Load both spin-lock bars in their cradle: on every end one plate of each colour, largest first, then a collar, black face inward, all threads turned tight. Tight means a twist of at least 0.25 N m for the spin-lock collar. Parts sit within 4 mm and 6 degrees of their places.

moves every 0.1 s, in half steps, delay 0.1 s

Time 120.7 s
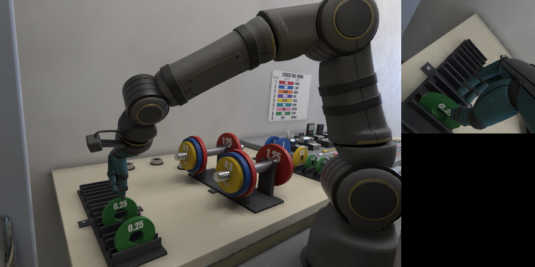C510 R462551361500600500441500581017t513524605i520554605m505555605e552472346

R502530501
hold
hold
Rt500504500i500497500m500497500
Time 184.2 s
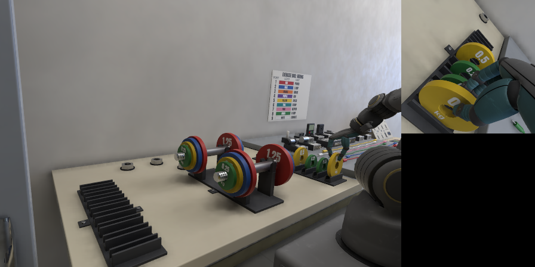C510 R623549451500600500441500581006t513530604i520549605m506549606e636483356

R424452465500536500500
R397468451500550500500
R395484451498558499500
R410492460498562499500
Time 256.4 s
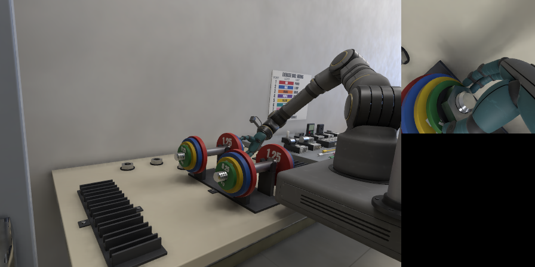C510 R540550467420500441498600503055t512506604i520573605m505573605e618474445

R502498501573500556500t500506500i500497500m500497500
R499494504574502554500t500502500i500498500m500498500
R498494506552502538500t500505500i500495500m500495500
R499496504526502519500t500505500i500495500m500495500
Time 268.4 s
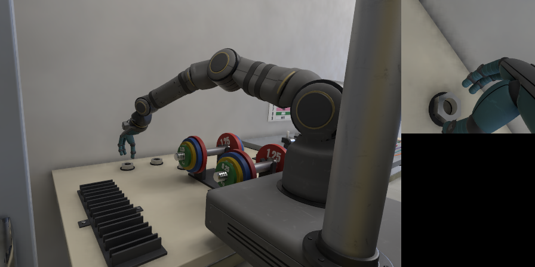C510 R434559458501600500424501565052t513507604i520571606m505572605e518486404

R493558517
R493556510500496503500
R498538503
R500518503
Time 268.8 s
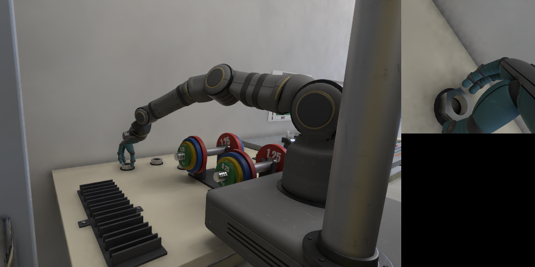C510 R433568460500600500423500563052t513507604i520571606m505572605e516494405

hold
Rt500504500i500498499m500497500
Rt500506500i500496499m500495500
Ri500496500
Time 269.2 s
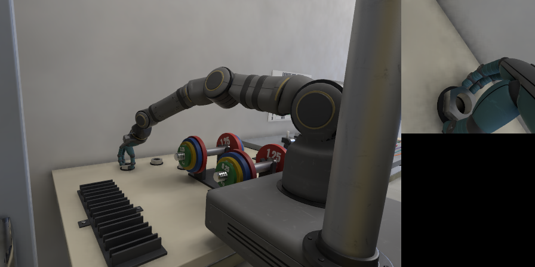C510 R433570461500600500423500563050t513508604i520570605m505570605e516496405

Rt500505500i500495500m500495500
Rt500504500i500495500m500495500
Rt500499500i500495500m500495500
Ri500498500m501500500
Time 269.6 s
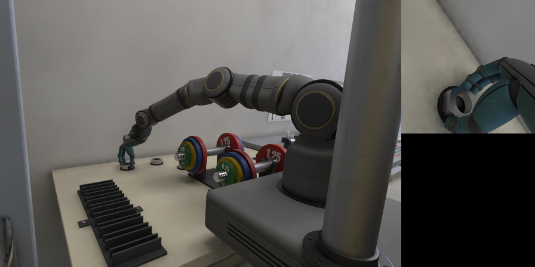C510 R433570461500600500423500563039t513513604i520565605m505565605e516496405

Rt500506500i500498500m500498499
Rt500514499i500497500m500496499
Rt501518497i499493499m499493498
Ri499492499m500493498
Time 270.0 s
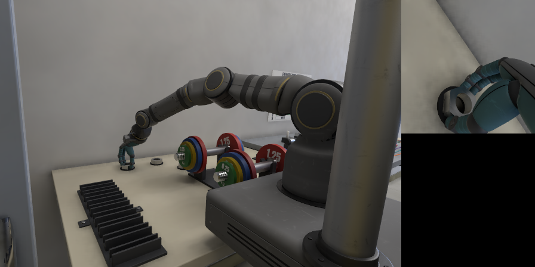C510 R433570461500600500423500563037t513514604i520564605m505564605e516496405

Rt501516497i499490498m500490498
hold
hold
R504472491
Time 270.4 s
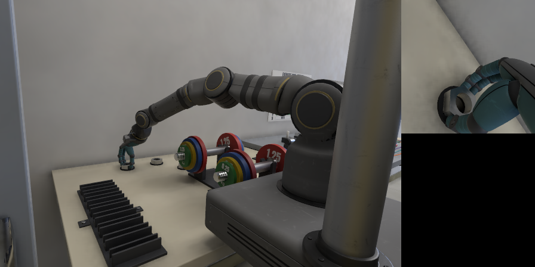C510 R433570461500600500423500563036t513514604i520563605m506563605e516496405

R508446476501498496500
R508426441500490480500
R505426405498478462500
R500432377497468446500
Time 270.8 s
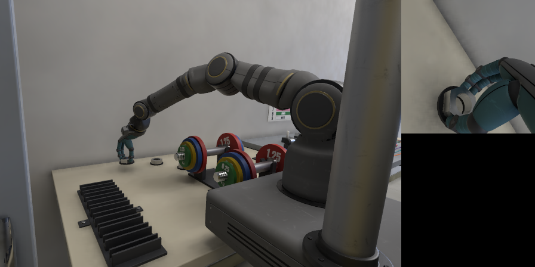C510 R434559452510599500420508559036t513514605i520563605m506563605e516484401

R501438362497462439500
R507448367497460436500
R517456381498460434500
R528468399498460434500
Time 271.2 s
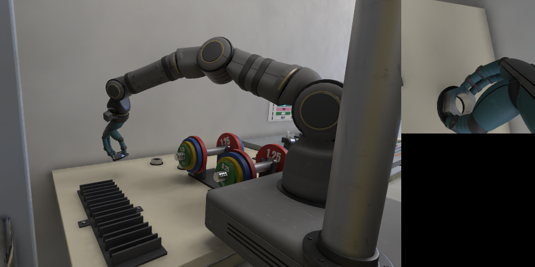C510 R436549429546589506417540539036t513514605i520563605m506563605e510481391

R535476414496460433500
R544482428496460433500
R552490439496460433500
R559496452497460432500
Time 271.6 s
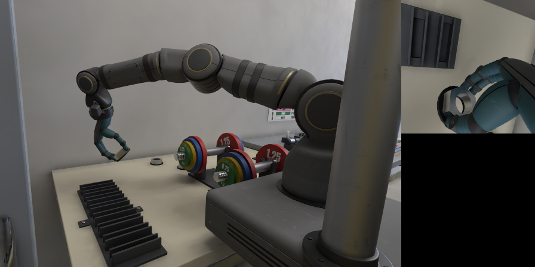C510 R443545416571568518430568521036t513514605i520563605m506563605e504486385

R566502466499460433500
R578510485499460433500
R589518503498460434500
R600526523496460433500
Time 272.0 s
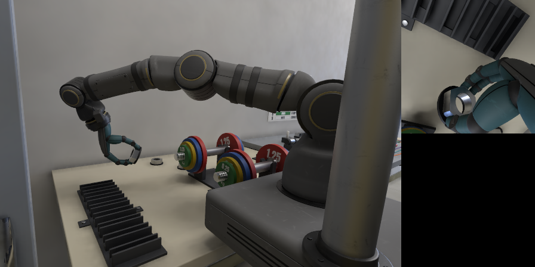C510 R455545412585535538460591507036t513514605i520563605m506563605e500490379

R602530536497462436500e512484521
R594526543499470447500
R581518541499478464500
R552510527500488480500
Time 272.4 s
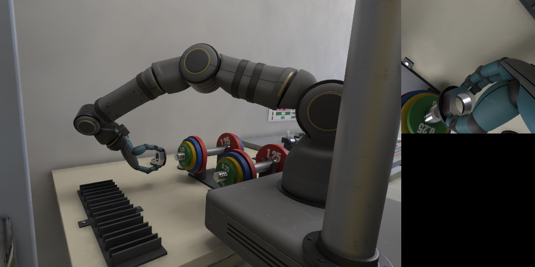C510 R474549419582503558496600500036t513514605i520563605m506563605e503485383

R527504514
hold
hold
hold
R510500507498498499500
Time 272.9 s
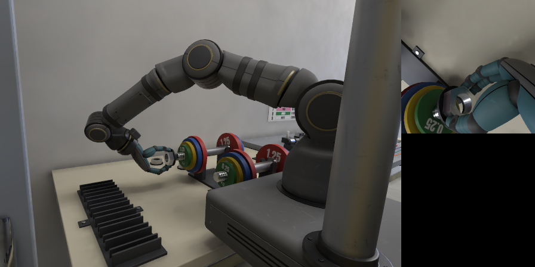C510 R477550421580500560500600500036t513514605i520563605m506563605e504484384

R518502513500496500500
R523500516500496500500
R519500514505498504500
R512498511529498521500
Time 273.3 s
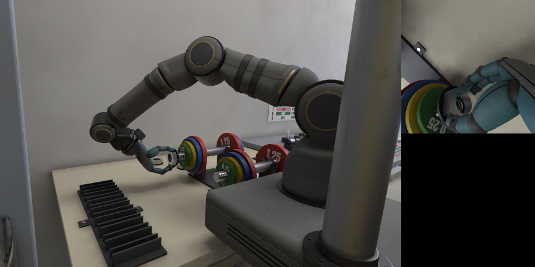C510 R480550423579500561500600500036t513514605i520563605m506563605e505482385

R506498505557500541500
R502498504576500555500
R502498504582500561500e499466457
R502498504583500562500
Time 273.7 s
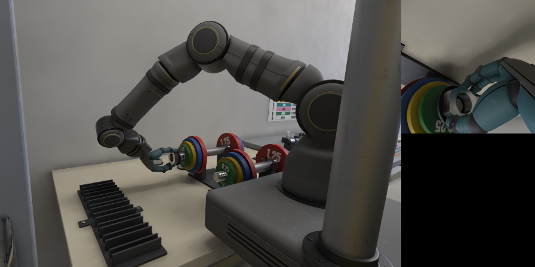C510 R480550424579498561476591534036t513514605i520563605m506563605e506475381

R502498504583500562500
R502498504583500562500
R502498501578500559500
R500498500555498540500
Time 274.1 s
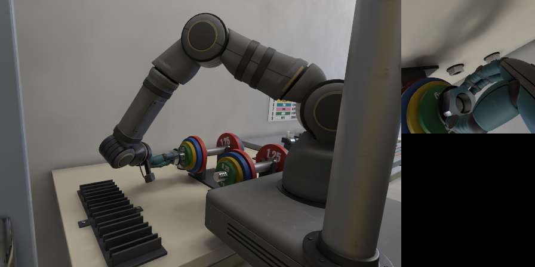C510 R480550424581497559446540574036t513514605i520563605m506563605e503475370

R497498498528500520500
R497498498508500506500
hold
hold
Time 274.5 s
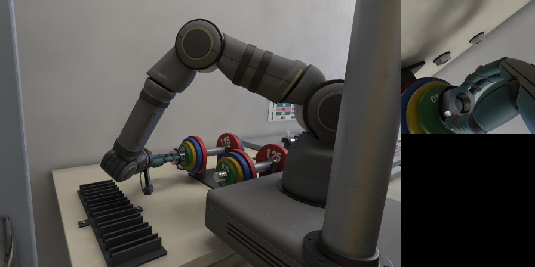C510 R480550424581497559443526578037t513514605i520563605m506563605e501478368

Rt500509499i500496500m499496499
Rt501500500i500499500m500499500
Rt500499500i500501500m500501500
Rt500498500i500502500m500502500
R500500500t500498500i500502500m500502500
Rt500498500i500503500m500503500
